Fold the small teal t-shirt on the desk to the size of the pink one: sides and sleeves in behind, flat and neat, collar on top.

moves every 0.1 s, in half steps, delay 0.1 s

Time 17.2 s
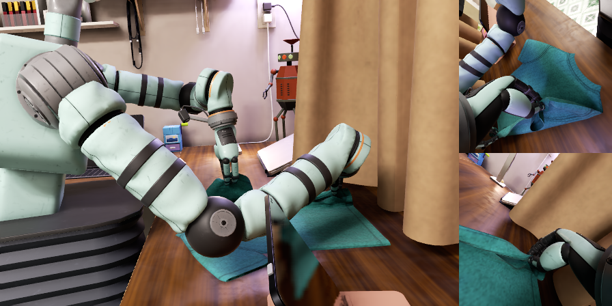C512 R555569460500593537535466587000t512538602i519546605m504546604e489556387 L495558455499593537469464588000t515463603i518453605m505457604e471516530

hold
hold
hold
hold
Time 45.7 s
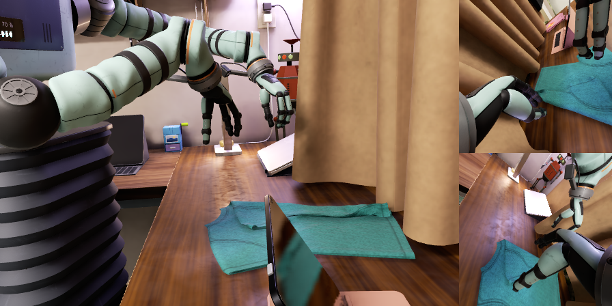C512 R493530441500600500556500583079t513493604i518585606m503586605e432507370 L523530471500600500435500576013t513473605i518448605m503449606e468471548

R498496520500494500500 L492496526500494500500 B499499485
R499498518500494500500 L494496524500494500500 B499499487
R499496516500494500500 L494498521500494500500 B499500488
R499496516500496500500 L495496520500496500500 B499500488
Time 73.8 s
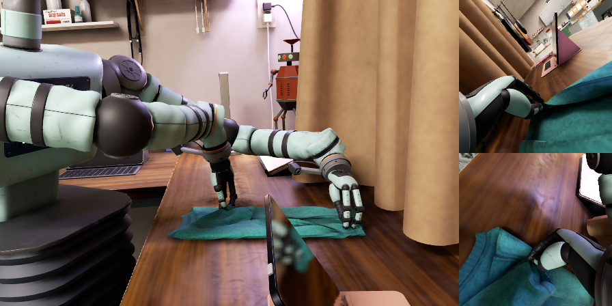C512 R491574459496592462540536584000t511544600i518540602m502547605e458515388 L551574425496591459479539590000t512463603i518453606m503454605e493539509

R500496503511500500500t502486505i500509503m502502500e504496487 L496496504513500498500t501507501i500498499
R499496501513500498500t502480505i500510502m501506500 L497494503514500500500t501511501i501494499m500494500
R499496501513500498500t503482504i500506501m501503500e501496484 L496494502514500500500t501509501i501496500m500497500
R499494501513500498500t501490501i500507500m500505500 L496494502513500498500t500508501i500494501m500495501
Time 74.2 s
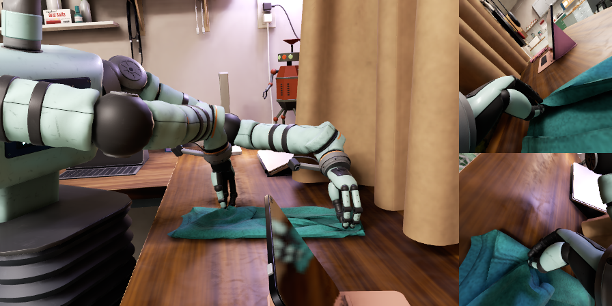C512 R491574460497595470540528587008t513529604i518549605m503551605e459514384 L550574427497595469479530593009t513471604i518450605m503450605e495536510

R499494504513500498500t500498500i500503500m500502500e501496487 L494494503513500498500t500504500m500497500
R499496504511500500500t499498499i500505500m500504500 L496496504514500500500t500503500i500496500m500496500
R499496501511500500500e502500486 L497496503516500498500i500498500
R499494501513500498500t500496500i500505500m500504500 L497494503514500497500t500503500i500497500m500496500
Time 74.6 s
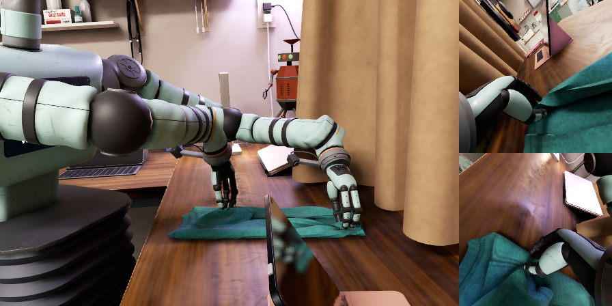C512 R492573462498598479540520589018t513523604i518555605m504555605e459513381 L550574428498598479479520596019t513476604i518445605m503446605e496532510

R500494503513500498500m500503500 L497494503513500498500
R500492503511500500500 L497492503511500500500
R497492506510500501500 L496492504510500498500e510482495
R497490506508500500500 L497488506510500498500
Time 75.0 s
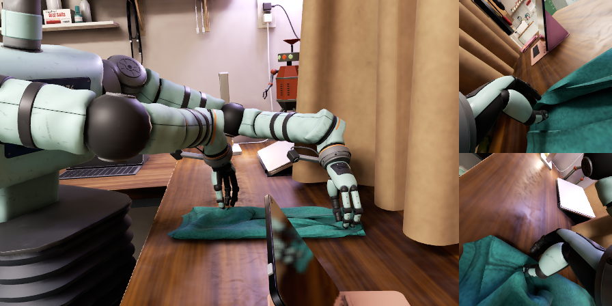C512 R492572463499599488541512591025t513520604i518559605m504558605e459515378 L550574429499599488479512597024t513479604i518443606m503442605e498529510

R497488506510500498500 L499488504508500500500
R499486504510500498500 L499486504508500500500
R499480504510500498500 L499480504510500498500
R497472506510500498500 L497474506510500498500
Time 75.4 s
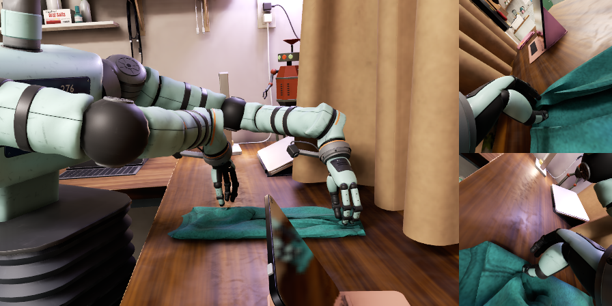C512 R493570464500600495541505591025t513520604i518559605m504558605e459516376 L550571430500600495479505598024t513479604i518442606m503442605e500525510

R496466504507500498500 L496470504508500500500
R497476503 L496478502
R497490500503500500500
hold
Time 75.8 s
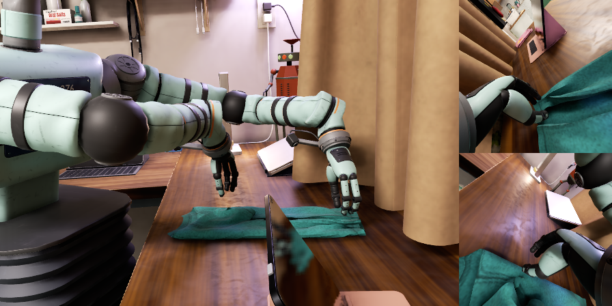C512 R492565466501600499541500591025t513520604i518559605m504558605e459514375 L550567431500600500479500598024t513479604i518442606m503442605e500522510

R499498499500500500500
hold
hold
hold
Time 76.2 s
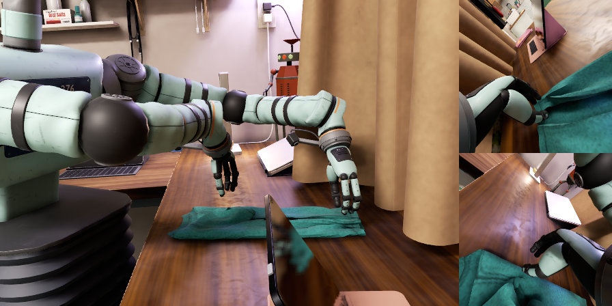C512 R493565465500600500541500591025t513520604i518559605m504558605e459514375 L550567431500600500479500598024t513479604i518442606m503442605e500522510

hold
L497496497
hold
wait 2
R497494486t500502500
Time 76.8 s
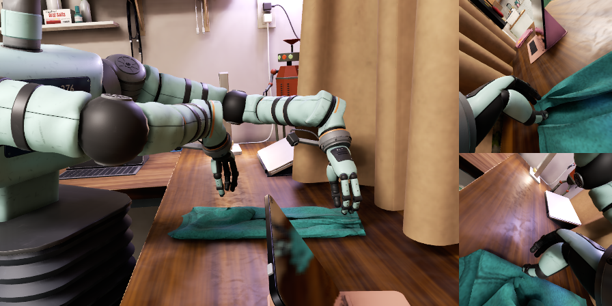C512 R493565465500600500541500591025t513520604i518559605m504558605e459514375 L550567431500600500479500598024t513479604i518442606m503442605e501522510

R496492472499502501500t500508499i500497500m500498500
R495492465t500503500i500499500
R495492462499502501500t500504500i500496500m500495500
R496492461499504501500i500496500m500495500
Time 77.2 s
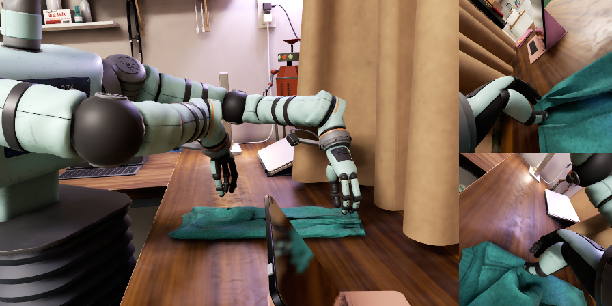C512 R492564458499600499542501591019t513525604i518557605m504556605e459514369 L550567431500600500479500598024t513479604i518442606m503442605e501522510

R496494461t500503500m500495500
R496498463501502499500t500503500i500496500m500496500
R496502466506502497500t500504500i500496500m500496500
R496506472510502495500i500496500
